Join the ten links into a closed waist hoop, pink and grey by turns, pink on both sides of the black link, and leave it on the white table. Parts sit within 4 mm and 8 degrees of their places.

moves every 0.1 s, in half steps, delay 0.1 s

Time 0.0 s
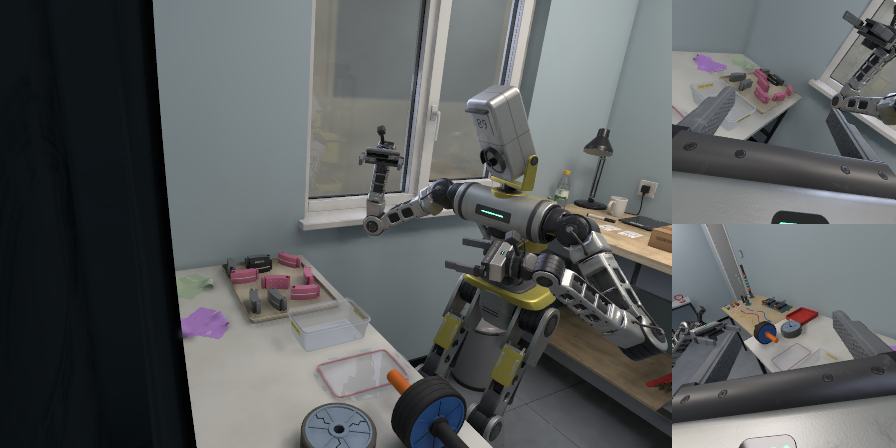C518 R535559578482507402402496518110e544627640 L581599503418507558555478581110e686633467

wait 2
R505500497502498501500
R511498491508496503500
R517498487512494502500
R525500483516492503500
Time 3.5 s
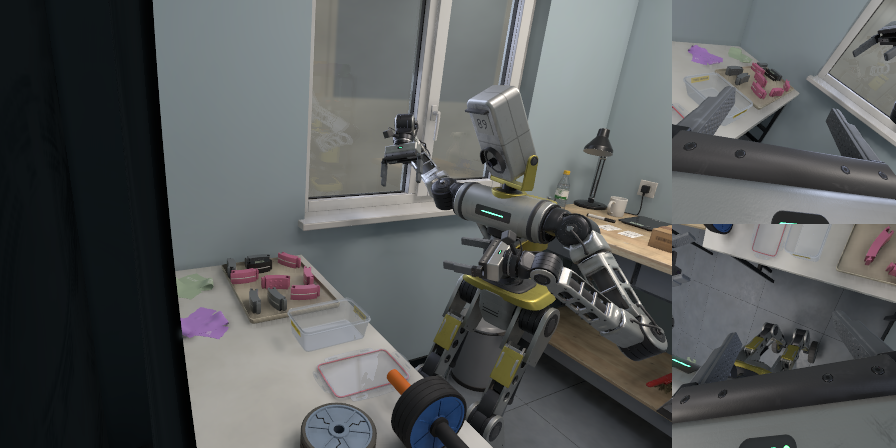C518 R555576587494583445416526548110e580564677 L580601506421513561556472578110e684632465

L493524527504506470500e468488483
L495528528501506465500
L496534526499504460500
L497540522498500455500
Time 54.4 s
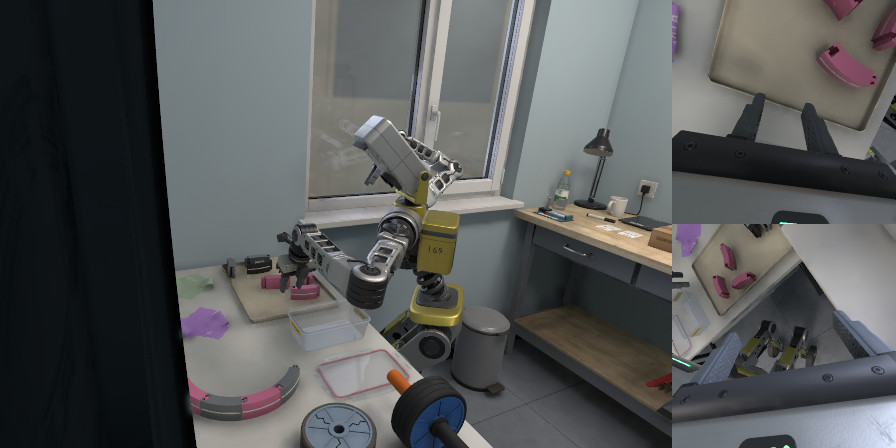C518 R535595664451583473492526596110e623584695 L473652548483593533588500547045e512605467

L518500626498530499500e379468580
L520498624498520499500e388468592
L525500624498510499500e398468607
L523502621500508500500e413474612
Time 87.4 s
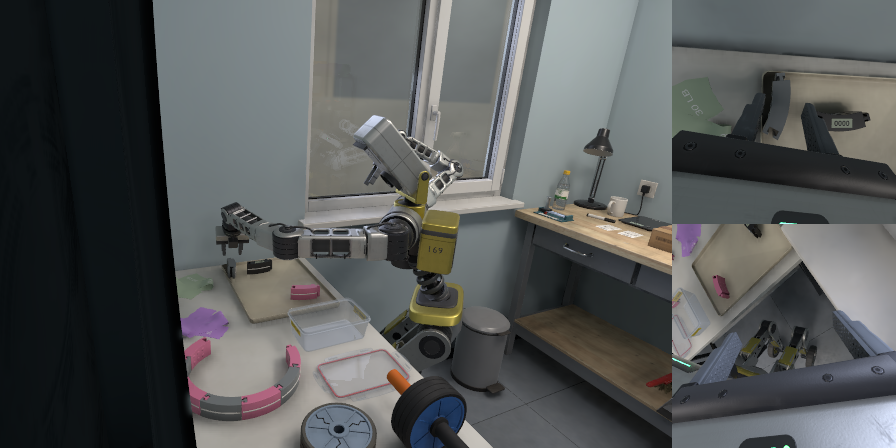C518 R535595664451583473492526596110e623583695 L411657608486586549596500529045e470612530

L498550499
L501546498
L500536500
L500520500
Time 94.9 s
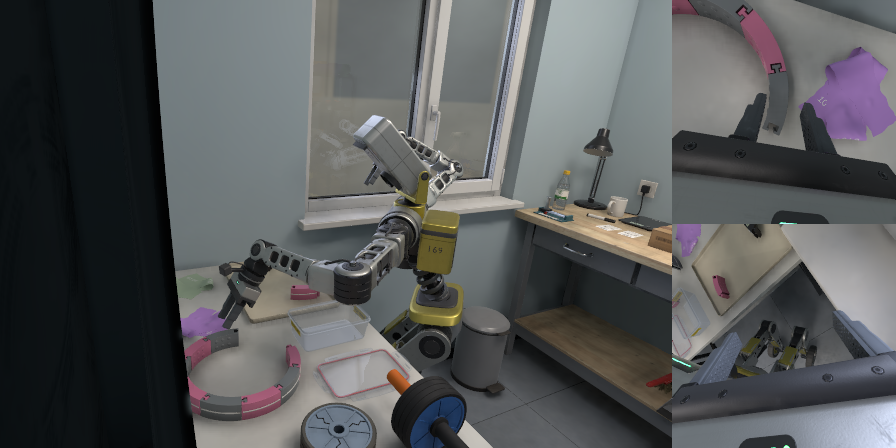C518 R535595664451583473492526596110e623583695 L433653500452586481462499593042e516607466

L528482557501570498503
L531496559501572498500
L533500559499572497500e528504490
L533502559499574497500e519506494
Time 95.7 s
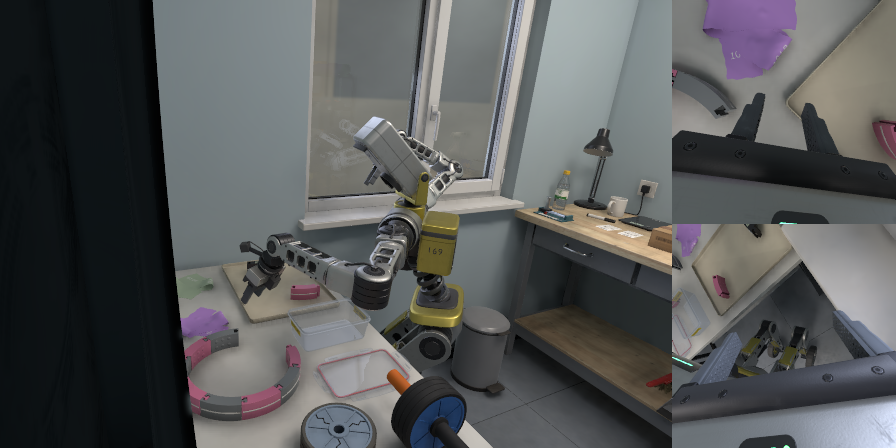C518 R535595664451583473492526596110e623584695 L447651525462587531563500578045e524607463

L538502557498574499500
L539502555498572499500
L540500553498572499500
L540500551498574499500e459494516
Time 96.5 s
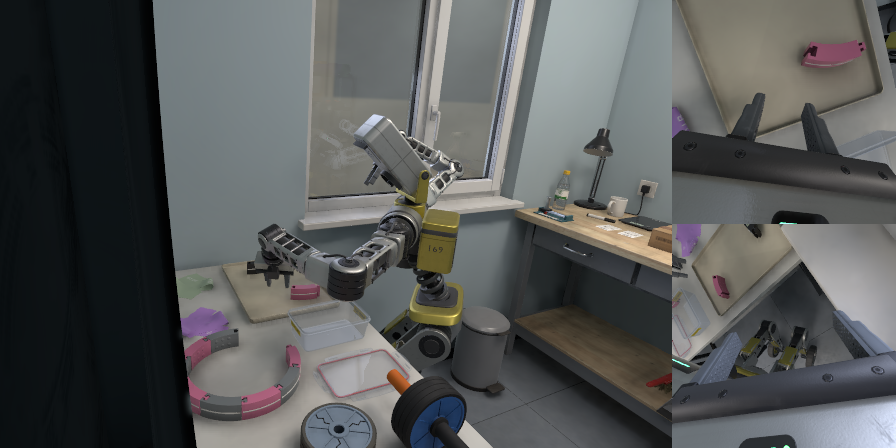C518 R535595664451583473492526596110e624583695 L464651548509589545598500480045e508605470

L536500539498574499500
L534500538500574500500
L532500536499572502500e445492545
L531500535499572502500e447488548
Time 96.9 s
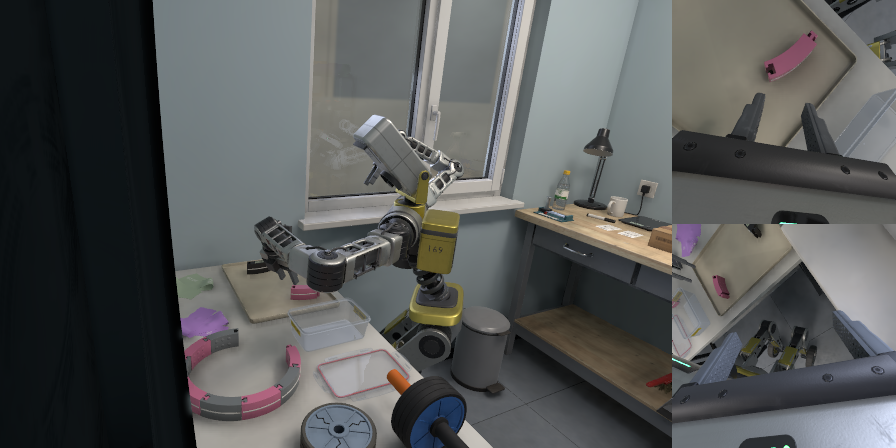C518 R535595664451583473492526596110e623583695 L472651556531589533573500432045e496604478

L532502538499572502500
L536508543499570502500
L536512545499558502500
L529514541499540502500
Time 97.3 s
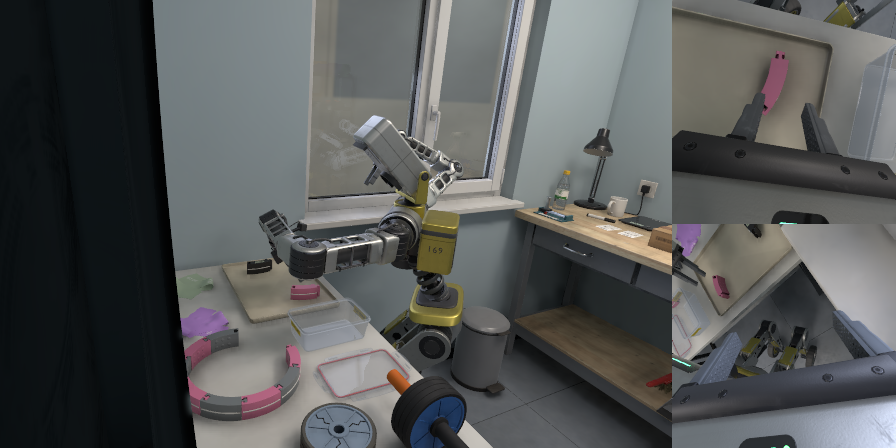C518 R535595664451583473492526596110e623583695 L479653565542590514532500405045e484604491

L520512528500520500500
hold
L501502503500500500500
L500500500500500500500
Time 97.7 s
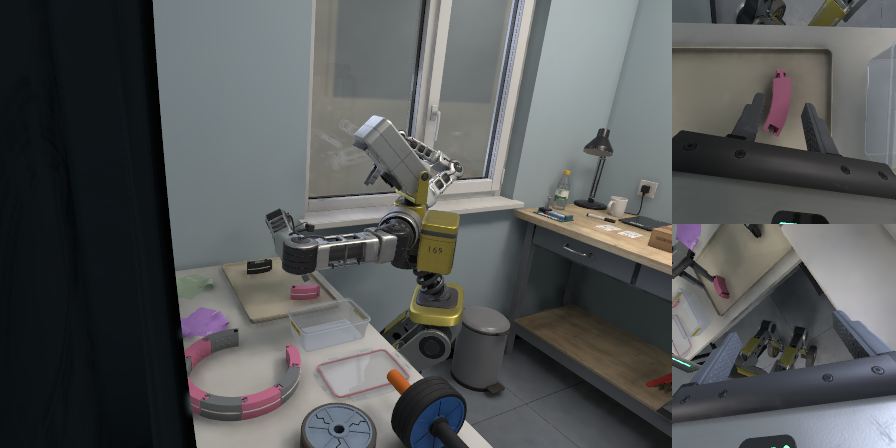C518 R535595664451583473492526596110e623583695 L482654568543590510523500403045e482604495

hold
L500510500
L498526499
L498540499
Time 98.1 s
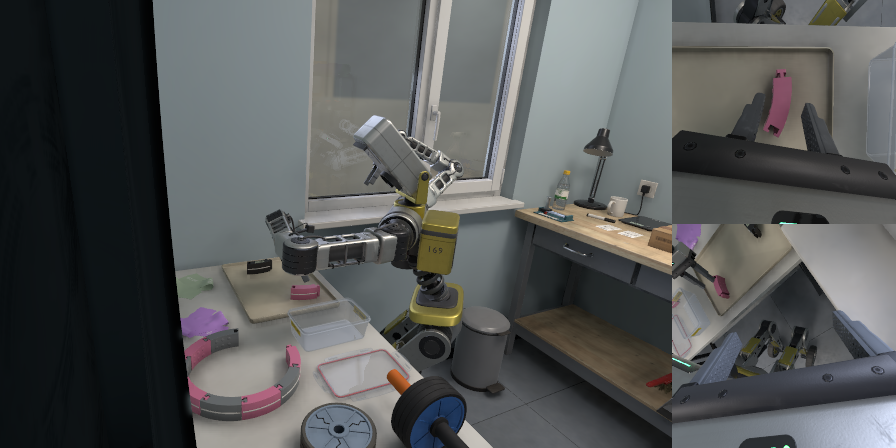C518 R535595664451583473492526596110e623583695 L482657568543590510522500403045e482605495

L500550500
L502550501
L500542500
L500528500e499506502
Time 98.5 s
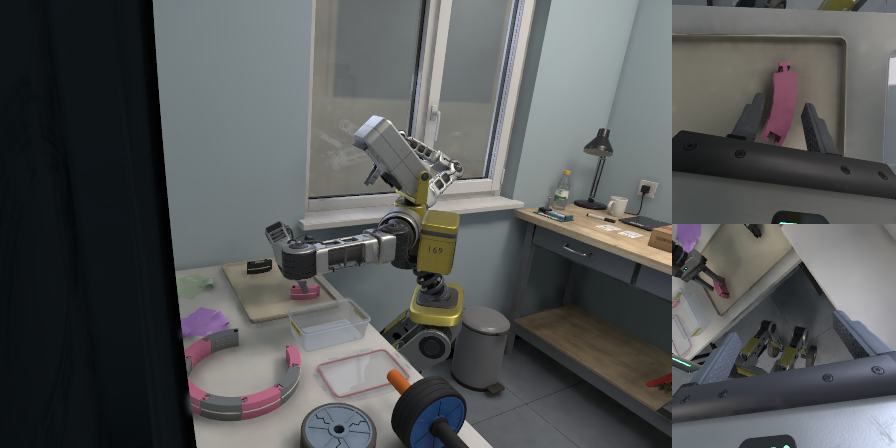C518 R535595664451583473492526596110e623583695 L482667568543590510522500403045e481609495

Le501500498
hold
L500500500
L500500500500500500460
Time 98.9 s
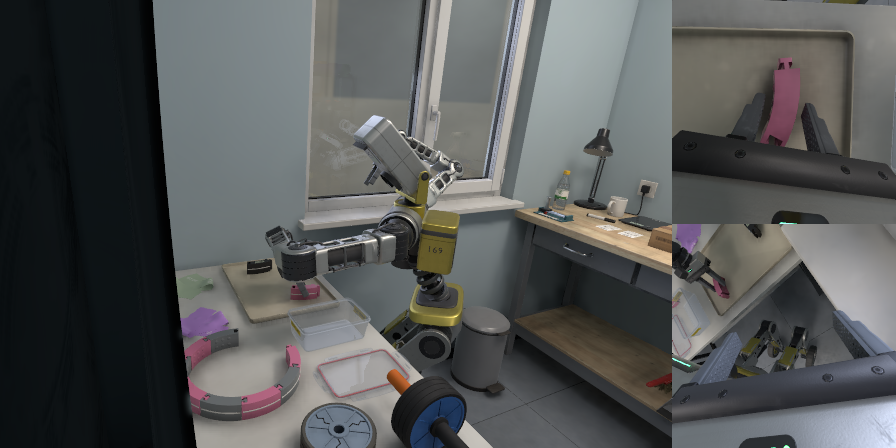C518 R535595664451583473492526596110e623583695 L482668568543590510523500403045e481610495

L500500500500500500460
L500500500500500500474
hold
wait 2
L500480500
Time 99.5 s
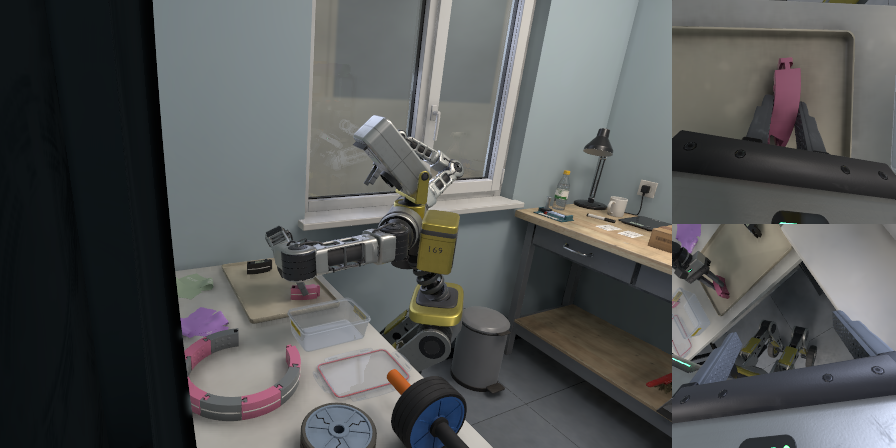C518 R535595664451583473492526596110e623583695 L482668568543590510523500403026e481610495

L499456497
L493428483500496500500
L488414460500492500500
L476436427500482500500e544476443
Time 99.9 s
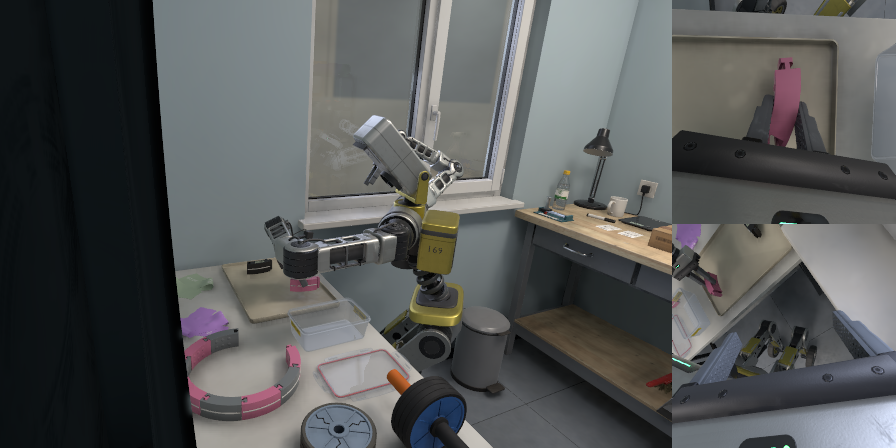C518 R535595665451583473492526596110e623583695 L480655564542590511525500403026e484605491

L465470402500472500500e562492428
L463492400500456500500e573502425
L468498412500440500500e577506433
L472500432498432499500e574506442
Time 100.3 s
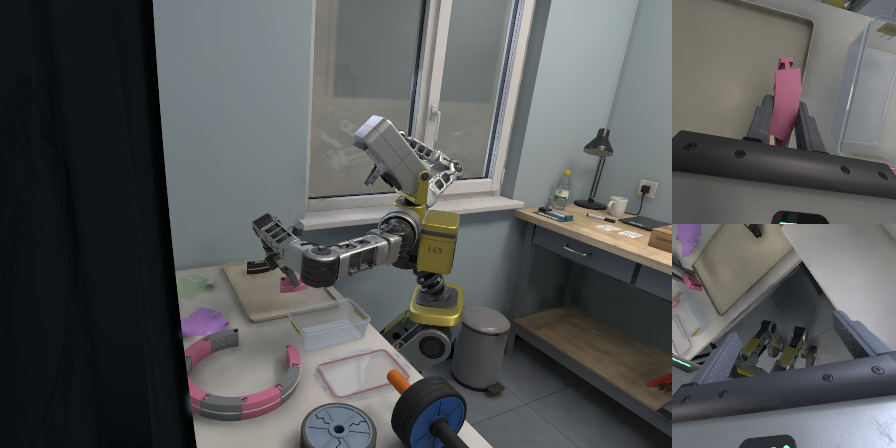C518 R535595664451583473492526596110e623583695 L473651544537590524555501416026e499604475

L475502448498430499500
L477500455500430500500
L476500456500430500500
L478500459500430500500
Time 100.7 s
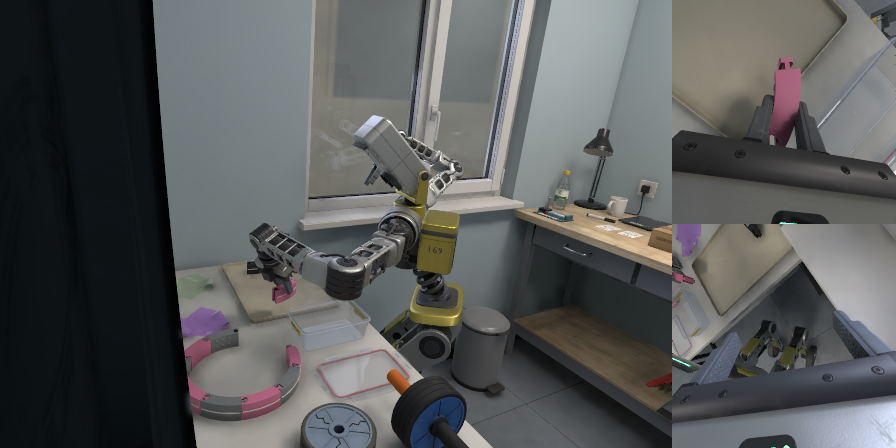C518 R535595664451583473492526596110e623583695 L468651534520590539589500455026e513606467

L479502462500430500500
L480502464500430500500
L480500466500428500500
L483500469500428500500
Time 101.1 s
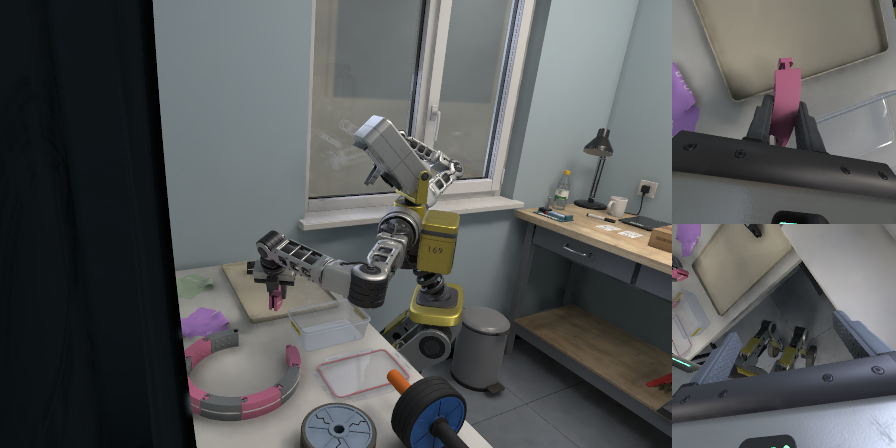C518 R535595664451583473492526596110e623583695 L463651526497590544600500507026e525607462

L484502472500430500500
L484502472500430500500e540506492
Re497502501 L484502472500430500500e533510494
L486500472500428500500
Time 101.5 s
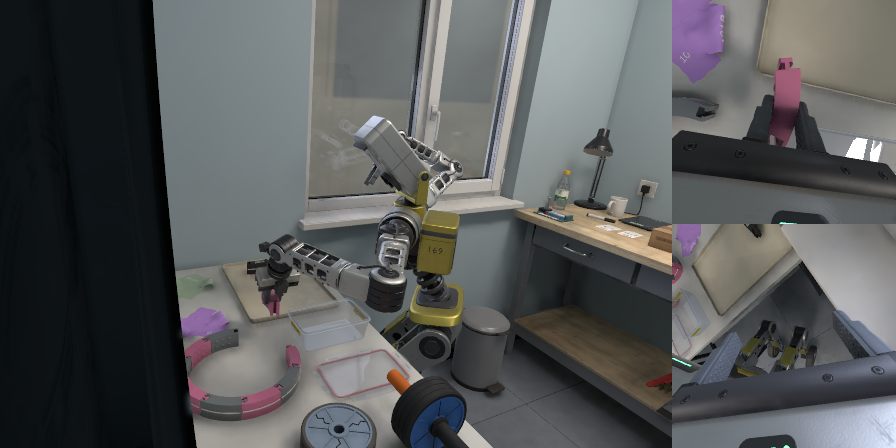C518 R535595664451583473492526596110e623584695 L460652519475590536583500556026e534608461

L488500473500428500500
L488502471500428500500
L487504468500430500500
L485506462500430500500
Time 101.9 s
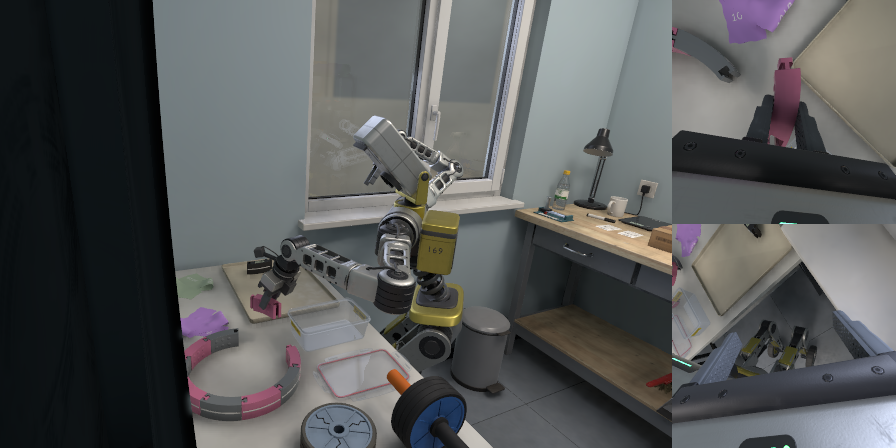C518 R535595664451583473492526596110e623584695 L457652513460590519543500590026e537607460

Re502500501 L484510453500434500500e497504501
L485514451500452500500
L487514456500472500500
L494510475500488500500
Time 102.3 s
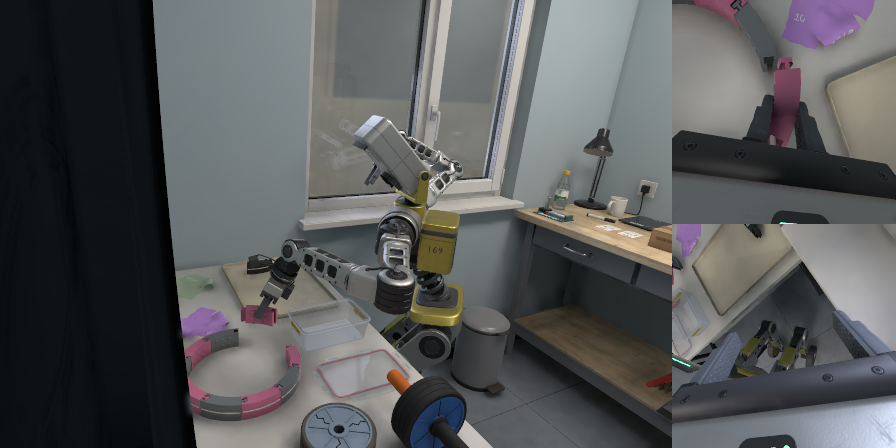C518 R535595664451583473492526596110e623583695 L454655503456590504509500600026e537608460

L499504491500496500500
hold
hold
L490504499
L480510496
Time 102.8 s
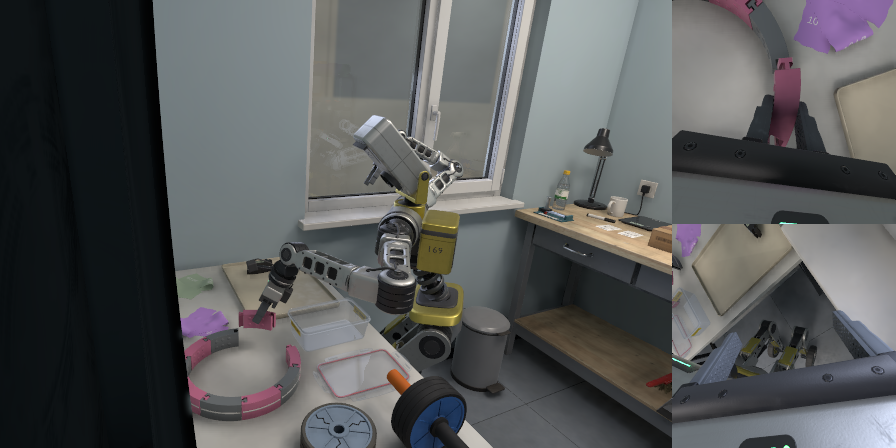C518 R535595664451583473492526596110e623583695 L454656502456590503507500600026e537608460

L484514497502502501500
L494514498
L500514500
L500518500
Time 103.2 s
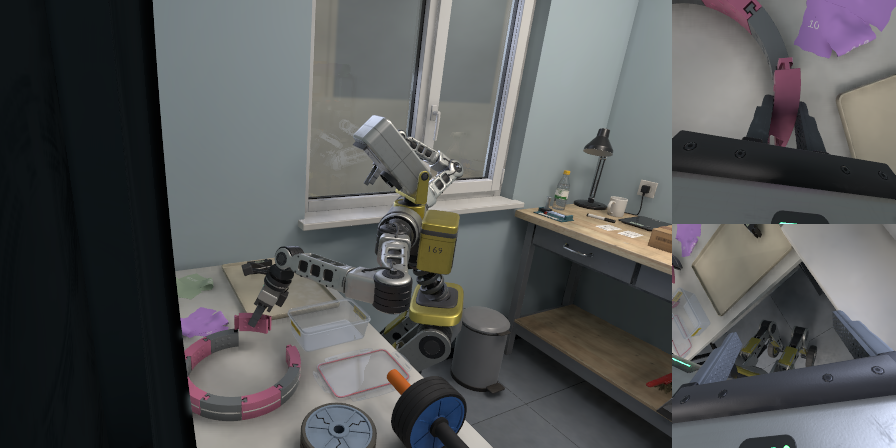C518 R535595664451583473492526596110e623583695 L451658501456590504508499600026e536607460

L500524500
L500530500
L500534500
L500534500
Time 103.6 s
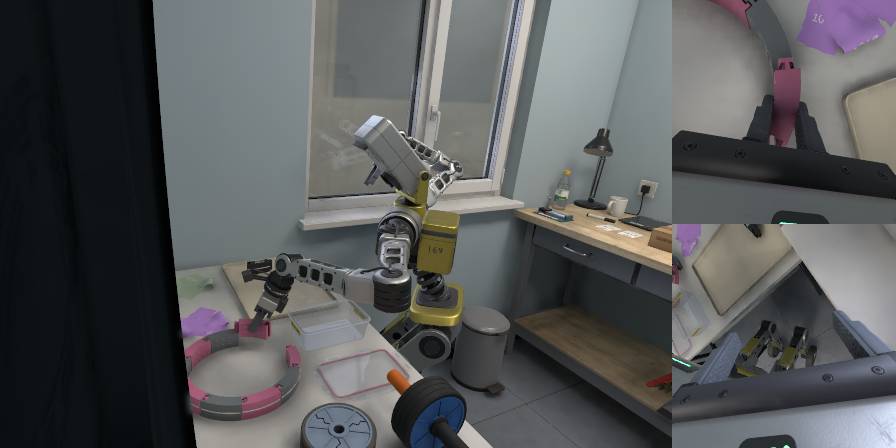C518 R535595664451583473492526596110e623583695 L451664501456590504508499600026e535607460

L498528499
L500518500
L500508500
hold
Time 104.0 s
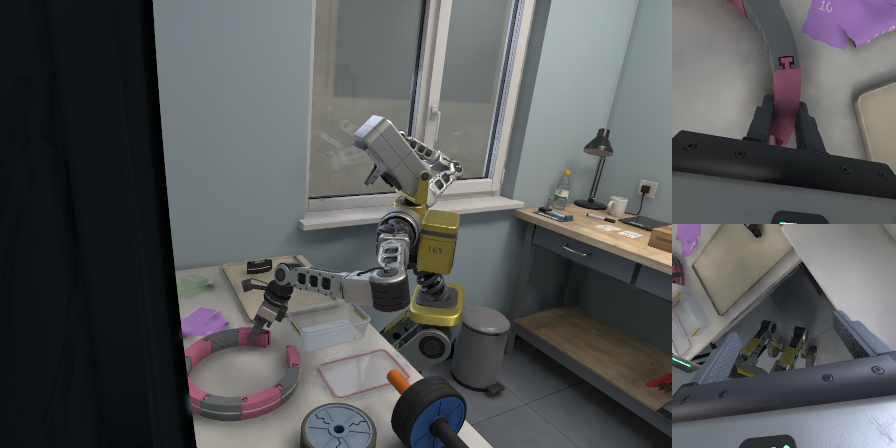C518 R535595664451583473492526596110e623583695 L451669501456590504508499600026e535607461

hold
L500502500500500500516
hold
L500500500
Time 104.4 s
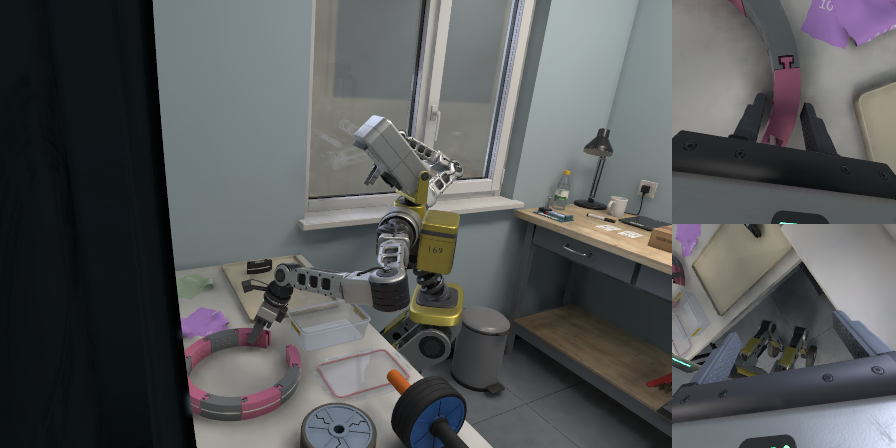C518 R535595664451583473492526596110e623583695 L451670501456590504508499600042e534607461

hold
L500496500
L500478500
L499456504500502500500
L496428524498514499500
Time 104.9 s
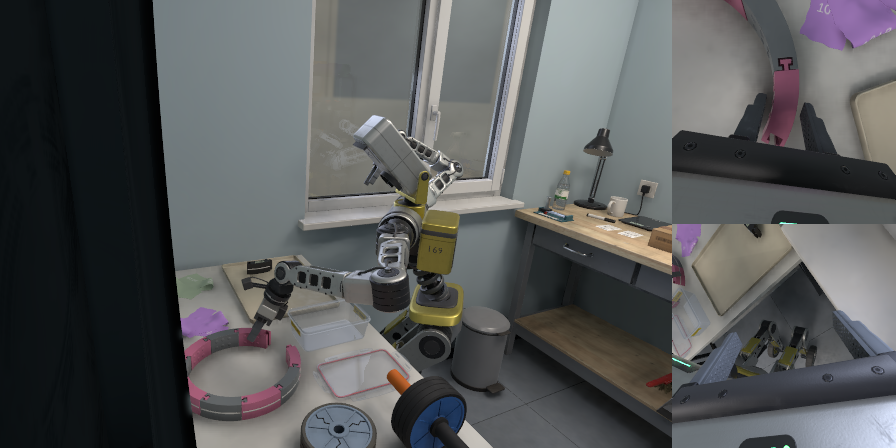C518 R535595664451583473492526596110e623583695 L451665502456590504508500600042e535607460

L492414550499530497503
L488436580499550496500
L485468603498564493500
L484490615496572492500
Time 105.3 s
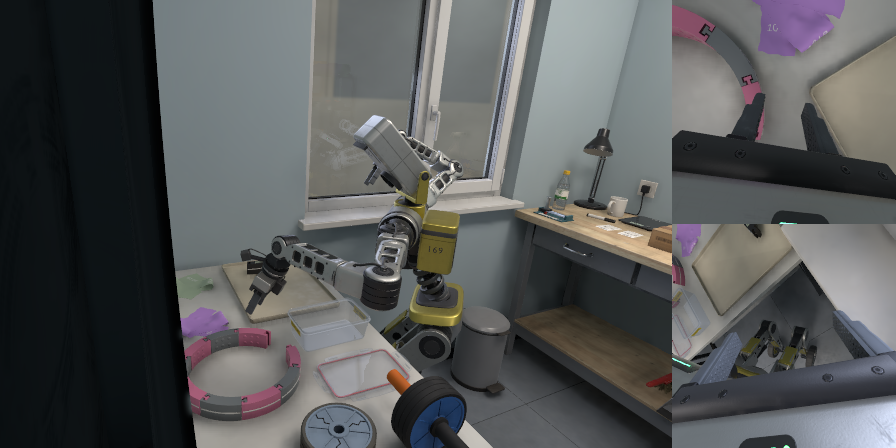C518 R535595664451583473492526596110e623583695 L449652517462591517541500591045e525606463

L485498615496572494500
L486502613497572495500
Re500500500 L487502611496572494500e407490552
L487502609495572496500
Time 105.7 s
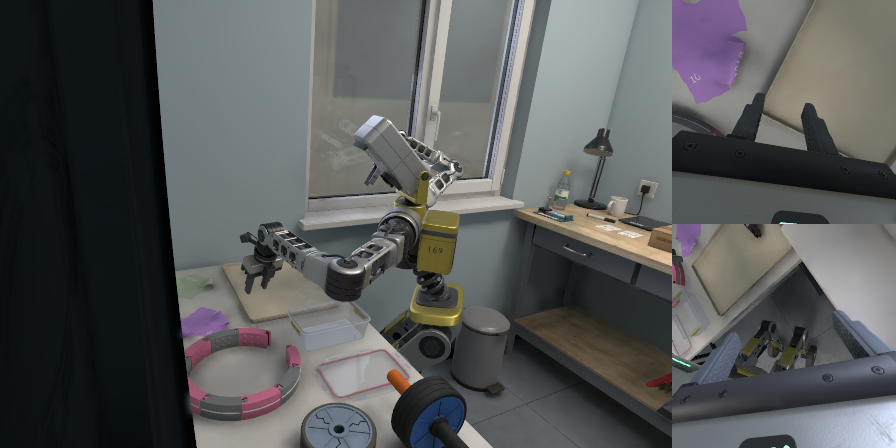C518 R535595664451583473492526596110e623583695 L446652542480593530582499557045e504606472

L485498609494572498500
L488502608494572498500
L486500607494572500500
L487500603494572500500
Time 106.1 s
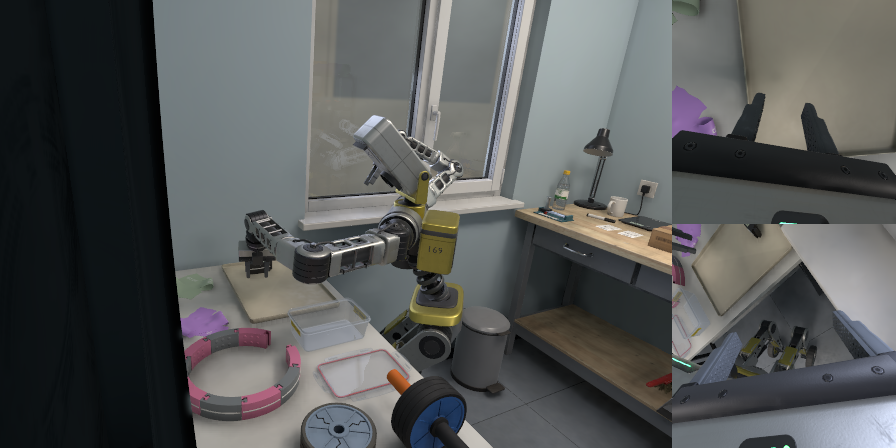C518 R535595664451583473492526596110e623583695 L443652565498595531600500507045e485604489

L488500601493572502500
L487502599495572503500e447492611
L487500597495572503500
L486500594494572504500
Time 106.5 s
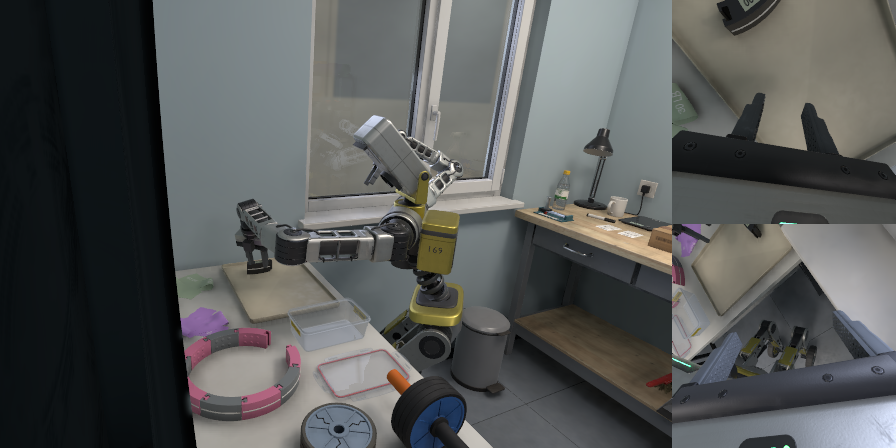C518 R535595664451583473492526596110e623583695 L440652586513596524589499455045e473603514

L485500592496572507500
L482506593496568507500
L482510593496562505500
L488514576499544504500
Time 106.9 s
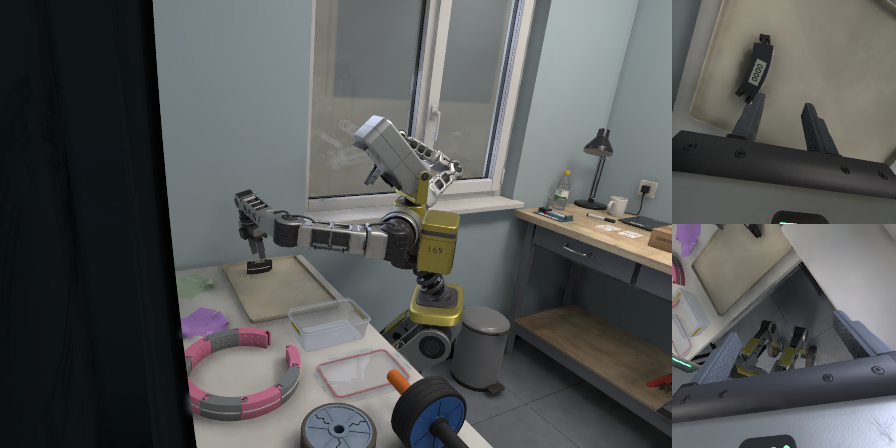C518 R535595664451583473492526596110e623583695 L436653607519597512556499417045e471603544

L490514551499526504500
L492510525
hold
L498502499502500501500
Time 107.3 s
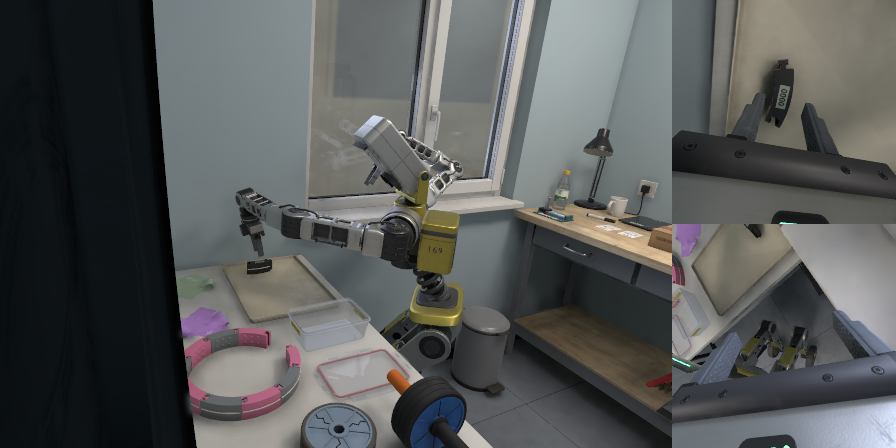C518 R535595665451583473492526596110e623583695 L435655614519598509546499411045e473604555

hold
L500500500
hold
hold
L500516500
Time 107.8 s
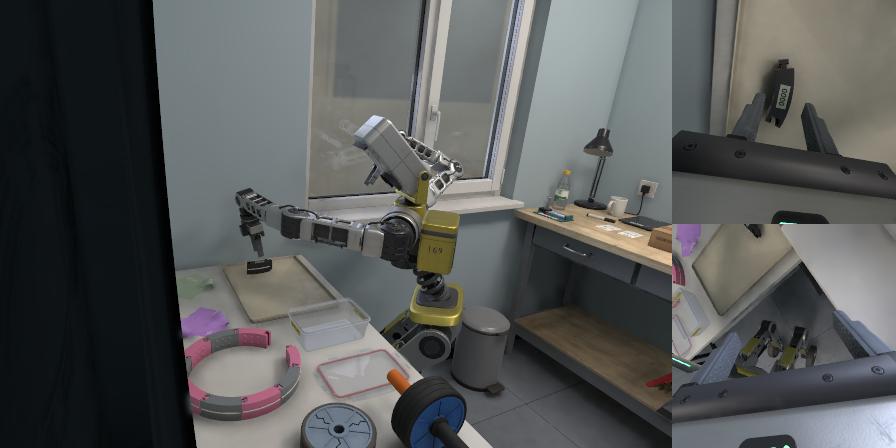C518 R535595664451583473492526596110e623583695 L435655613519598510546500411045e473604555

L500534500
L500548500
L500550500
L500548500
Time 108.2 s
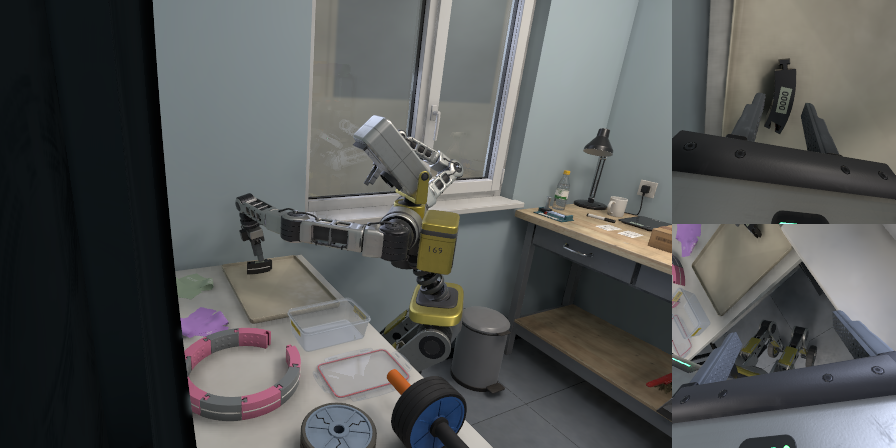C518 R535595664451583473492526596110e623583695 L435663614519598510546500411045e473608554

L500538500
L500520500
hold
hold
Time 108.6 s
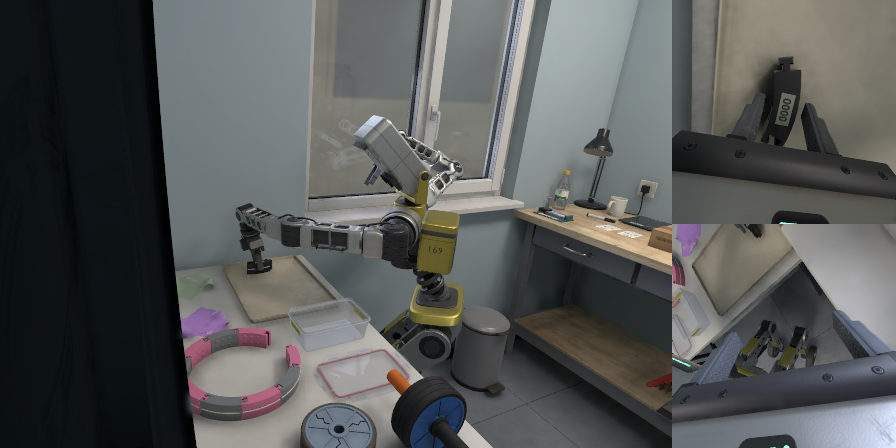C518 R535595664451583473492526596110e623583695 L435669613519598510546500411045e473611555

L502500501500500500460
L500500500500500500460
L500500500500500500460
L500500500500500500490
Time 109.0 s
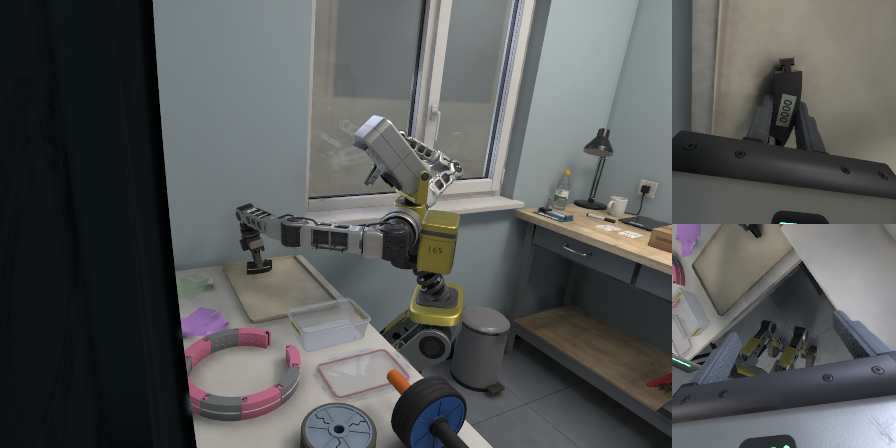C518 R535595664451583473492526596110e623583695 L435669614519598510546500411026e473611555

L500500500500500500490
L500500500500500500490
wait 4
L500480500
L501454498500498500500
L505424485500492500500
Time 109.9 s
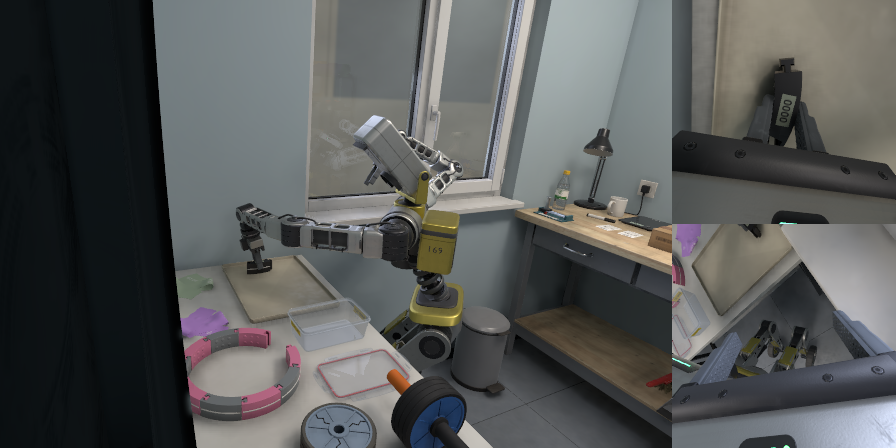C518 R535595664451583473492526596110e623583695 L435666614519598510546500411026e473609554

L511408466500484500500
L519424437500472500500
L528454414500460500500
L534478395501452498500
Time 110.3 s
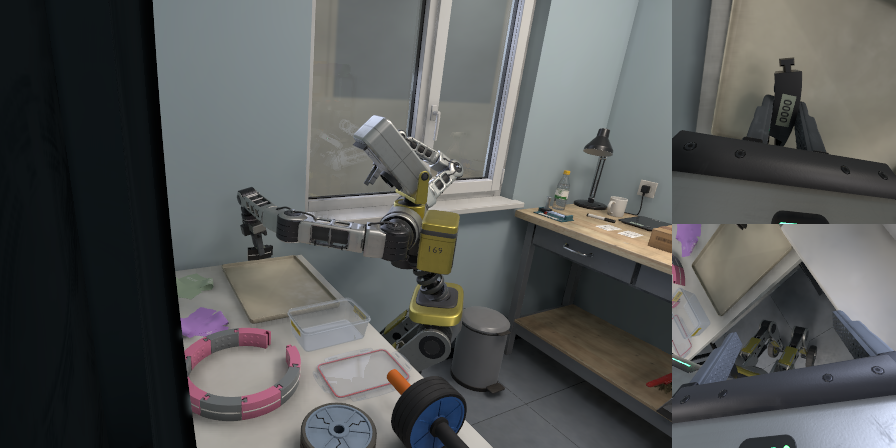C518 R535595665451583473492527596110e623584695 L438650604516598512559501420026e470601534

L537490386501446498500
L539498382499444497500e536494356
L539500380499444497500
L539500380499442497500
